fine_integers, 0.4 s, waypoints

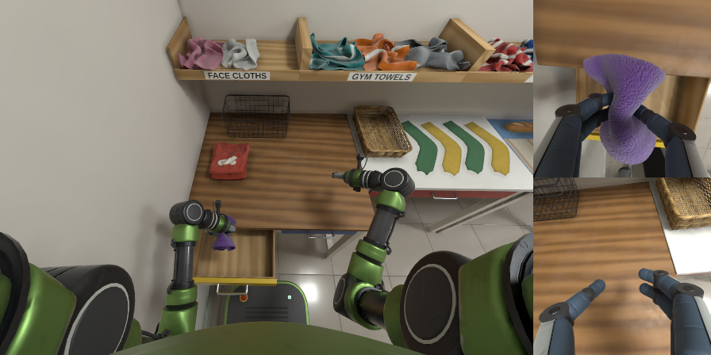R 553 -316 961, 64 -2 -77, -2 -100 0, 46, tips 0 -32 145, 12 31 147, -12 31 147. L 353 176 858, 10 6 -99, -4 -100 -7, 17, tips 0 19 143, 12 -15 145, -12 -16 145. Base. Head 0 57. Camera 102 0 1639, 54 0 -84, 0 -100 0
55286,-31580,96070,29433,-301,10696,4579,0,-3198,14545,1151,3067,14660,-1151,3115,14685,35327,17634,85768,-30706,603,-1528,1708,0,1885,14347,1152,-1457,14508,-1151,-1609,14500,0,0,0,-3,9989

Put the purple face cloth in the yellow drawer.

55292,-31596,96064,29436,-306,10695,4568,0,-3205,14540,1152,3048,14653,-1152,3126,14678,30525,20473,79646,-30545,434,-1517,281,0,-774,12983,1151,596,13608,-1152,423,13609,14,1,2,-3,9979
